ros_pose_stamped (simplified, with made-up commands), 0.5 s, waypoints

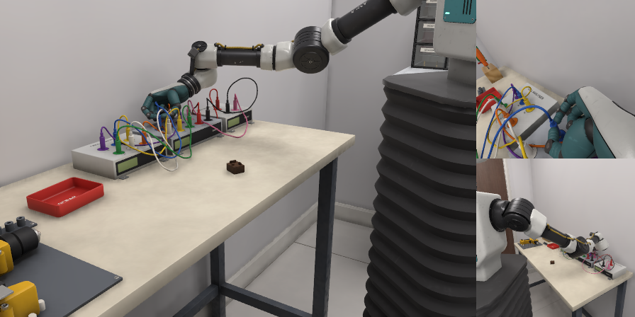R 597 -459 71, 29 75 -59, 94 -34 2, 1, tips 19 35 107, 19 57 108, 6 45 63, -10 43 56, -22 41 51. Base. Camera 758 763 390, -28 -90 -33, -95 30 -1
pose: {position: {x: 0.5970, y: -0.4590, z: 0.0707}, orientation: {x: -0.729, y: -0.515, z: -0.375, w: 0.251}}
gripper: {position: 0.0010}
thumb: {thumb_x: 0.0189, thumb_y: 0.0349, thumb_z: 0.1072}
index: {index_x: 0.0189, index_y: 0.0565, index_z: 0.1083}
middle: {middle_x: 0.0064, middle_y: 0.0452, middle_z: 0.0630}
ring: {ring_x: -0.0102, ring_y: 0.0433, ring_z: 0.0562}
little: {little_x: -0.0224, little_y: 0.0413, little_z: 0.0512}
base: {forward: 0.0000, left: 0.0000, turn_left: 0.000}

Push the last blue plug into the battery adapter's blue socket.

pose: {position: {x: 0.5956, y: -0.4579, z: 0.0621}, orientation: {x: -0.730, y: -0.513, z: -0.372, w: 0.254}}
gripper: {position: 0.0000}
thumb: {thumb_x: 0.0230, thumb_y: 0.0626, thumb_z: 0.0857}
index: {index_x: 0.0242, index_y: 0.0319, index_z: 0.0881}
middle: {middle_x: 0.0064, middle_y: 0.0452, middle_z: 0.0631}
ring: {ring_x: -0.0107, ring_y: 0.0428, ring_z: 0.0555}
little: {little_x: -0.0220, little_y: 0.0413, little_z: 0.0514}
base: {forward: 0.0000, left: 0.0001, turn_left: 0.000}
